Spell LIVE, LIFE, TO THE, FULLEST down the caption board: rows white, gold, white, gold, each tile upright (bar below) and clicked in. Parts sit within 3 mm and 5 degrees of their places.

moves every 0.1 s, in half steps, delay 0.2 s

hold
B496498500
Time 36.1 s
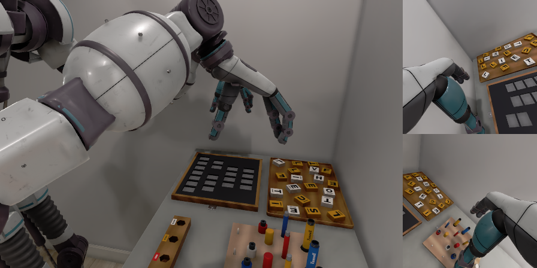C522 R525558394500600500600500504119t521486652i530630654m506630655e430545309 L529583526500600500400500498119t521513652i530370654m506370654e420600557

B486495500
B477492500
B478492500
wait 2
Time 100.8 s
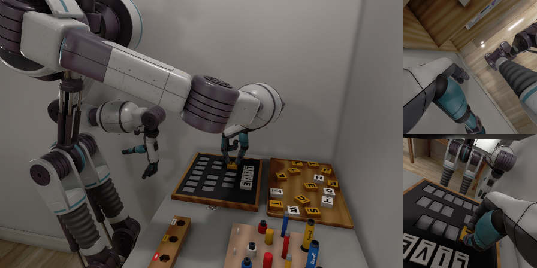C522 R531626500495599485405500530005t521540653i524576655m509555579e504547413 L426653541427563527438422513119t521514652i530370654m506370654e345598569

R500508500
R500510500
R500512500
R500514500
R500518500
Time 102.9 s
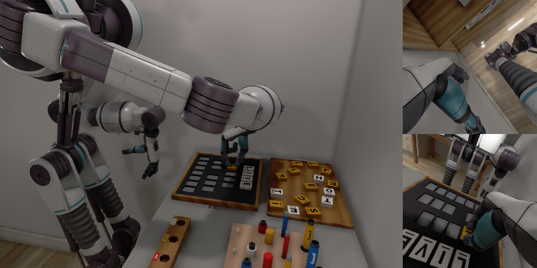C522 R531629500495599485404500527005t522540653i524576655m509555579e504548415 L427653541427563527438422513119t521514652i530370654m506370654e345598569

R499492498t500496500i499504500
R501484497t500495500i499505500m500500503
R506480489t500496500i500503500m500500503
R513482473500498500500i500501500m500500503
R524486452502496499500m500500503
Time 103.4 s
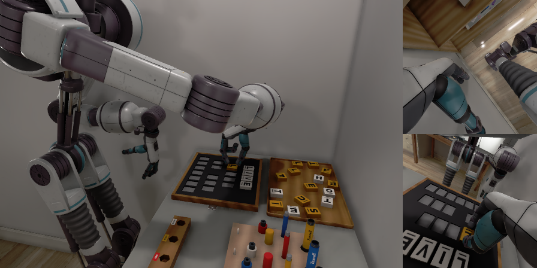C522 R531626499496599485404500527011t521536653i523581655m509554589e504547414 L427653541427563527438422513119t521514652i530370654m506370654e345598569

R534492433502496499500m500500503
R542496415502496499500e494482457
R549500404502494499500e494480457
R552500401502492499500e495482459
R550502401500494500500e494488464
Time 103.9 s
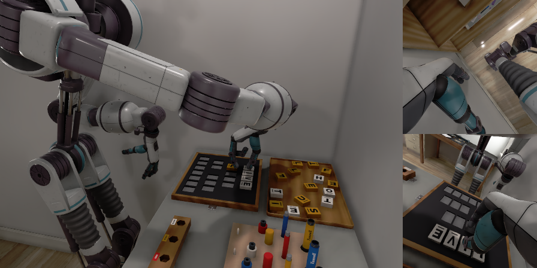C522 R540623483497599486403500523013t521534653i523581655m509554593e503543405 L427653541427563527438422513119t521514652i530370654m506370654e345598569

R550500403500494500500e494486468
R550500403502494499500e494484472
R546504409502494499500e496488478
R542504419499494498500
R533506436499496498500
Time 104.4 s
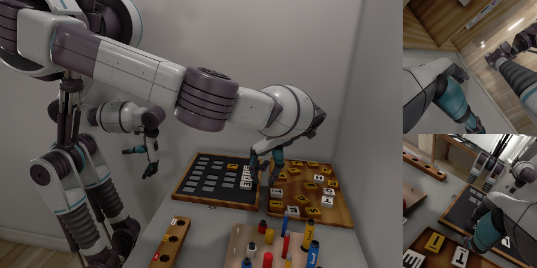C522 R553624456497599489402499518013t521534653i523581655m509554593e502539395 L427653541427563527438422513119t521514652i530370654m506370654e345598569

R525510454499496498500
R516516470
R509518484
R504510494
hold
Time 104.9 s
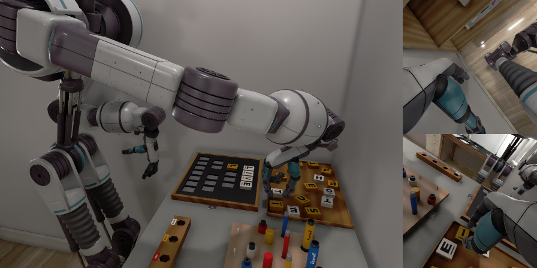C522 R561626442498599489401500514013t521534653i523581655m509554593e501539393 L426653541427563527438422513119t521514652i530370654m506370654e345598569

hold
hold
R494506496
R488512492
R490514491
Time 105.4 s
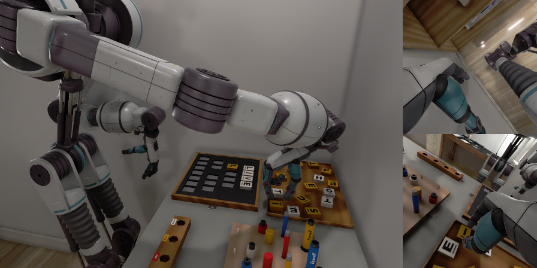C522 R561627442499599489401500514013t521534653i523581655m509554593e501539393 L426653541427563527438422513119t521514652i530370654m506370654e345598569

R496514495
R499512498
R498512501
hold
hold
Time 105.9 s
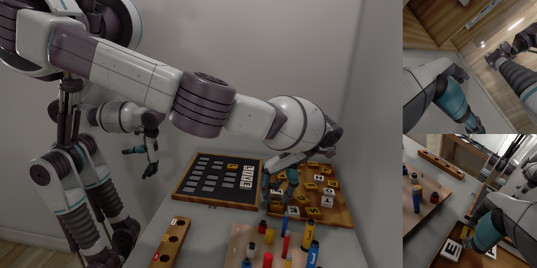C522 R559631440499599489401500514013t521534653i523581655m509554593e500541392 L426653541427563527438422513119t521514652i530370654m506370654e345598569

Rt500501500i500499500
Rt500505500i500495500
Rt500508500i501492500
Rt500511500i500495500
Rt500501500i501494500
Rt500502499i500497499
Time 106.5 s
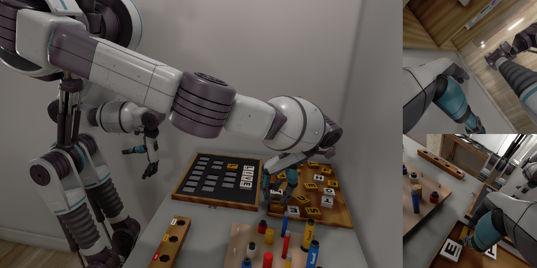C522 R559631441499599489401500514006t521539653i524576655m509554593e500541392 L426653541427563527438422513119t521514652i530370654m506370654e345598569

Rt501508497i502490497m500500497
Rt502515496i503486495m500499496
Rt502517495i503483494
Rm500500496
Rm500500496
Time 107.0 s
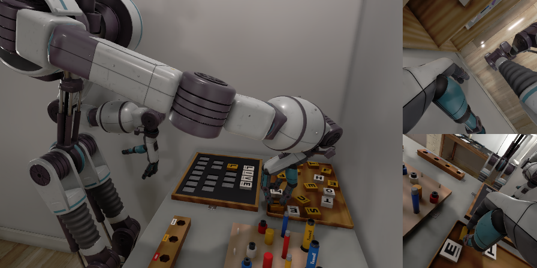C522 R559631441499599489401500514005t521539653i525575655m509554590e500541392 L426653541427563527438422513119t521514652i530370654m506370654e345598569

Rm500500496
Rm500500496
hold
R502496499m500500496
R502488499
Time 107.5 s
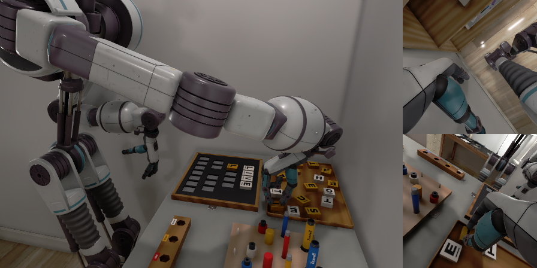C522 R559631441499599489401500514005t521539653i524575655m509554584e500541392 L426653541427563527438422513119t521514652i530370654m506370654e345598569

R500476500e503480490
R498468501500502500500m500501498
R497470503502510499500
R494478511503522497500
R486486520503540497500m500501499
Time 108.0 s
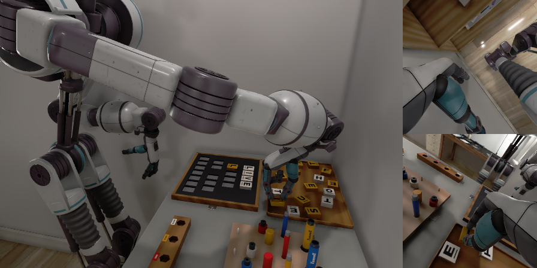C522 R559625441499599489401501516005t521539653i524575655m509554580e500538390 L427653541427563527438422513119t521514652i530370654m506370654e345598569

R481490529504558494500e472510451
R477494535506572493500e459514434
R474494538508580493500e449518423
R471500541509584495500e441522420
R472498543509586495500e437518419
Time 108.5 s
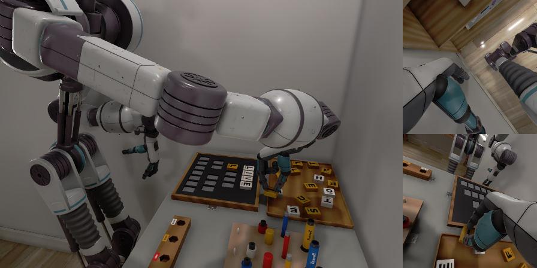C522 R555622448500600491420505560006t521539653i524575655m509555578e494539379 L427653541427563527438422513119t521514652i530370654m506370654e345598569

R472498543510586494500e434516423
R471500541510584494500e436512428
R475498540511578496500e445504440
R476500537510574498500
R477500535510570498500
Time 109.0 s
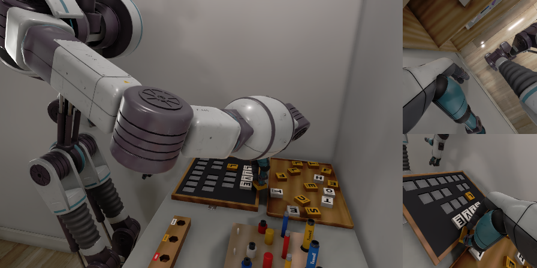C522 R547622460501600497486503599006t521539653i524575655m509555578e479543360 L426653541427563527438422513119t521514652i530370654m506370654e345598569

R477500535507564497500e463514471
R476500533508560499500e455552483
R480500531508560499500e447582495
R479502529506562500500e452584504
R480500531506564500500
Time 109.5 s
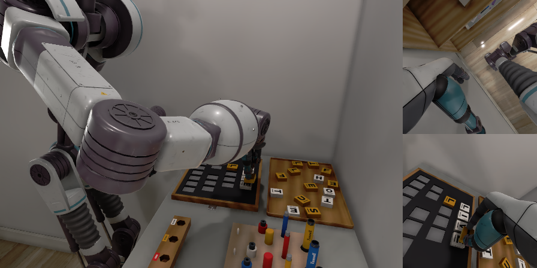C522 R541622469500600503546498589006t521539653i524575655m509555578e468547351 L426653541427563527438422513119t521514652i530370654m506370654e345598569

R478502537506570500500
R477500539507576502500
R475500542507580502500
R475500542508584503500e488596580
R477502539508580503500e498586589
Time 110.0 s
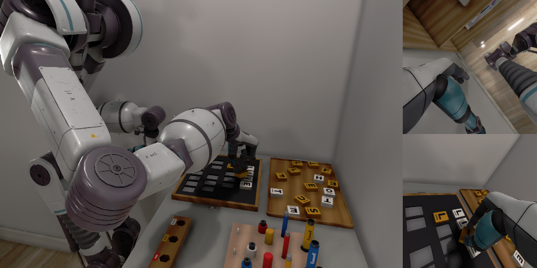C522 R535622478501600508590495543006t521539653i524575655m509555578e458569357 L426653541427563527438422513119t521514652i530370654m506370654e345598569

R480502536506572504500e501576592
R482506531504558505500e503562585
R486508525501544504500e503544569
R491512516499530503500
R493514509499518503500
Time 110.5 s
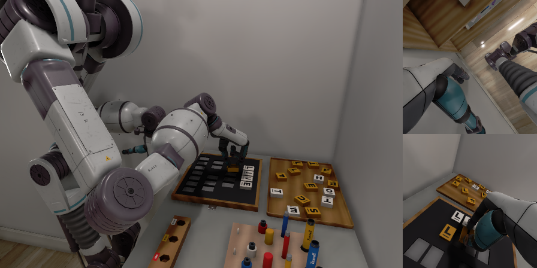C522 R530623488504599514598499481006t521539653i524575655m509555578e456591378 L426653541427563527438422513119t521514652i530370654m506370654e345598569

R497516503
R500514500
R500510500
hold
hold
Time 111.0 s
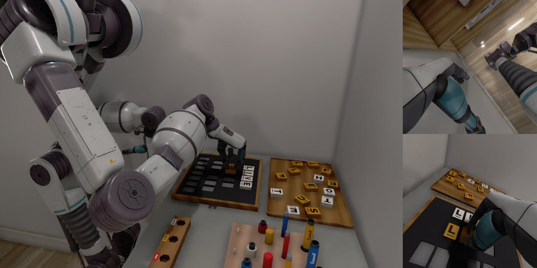C522 R529626490504599514595500470006t521539653i524575655m509555578e456596385 L426653541427563527438422513119t521514652i530370654m506370654e345598569

hold
R501502502
R501504504
R501508504
R501510502
R500510500
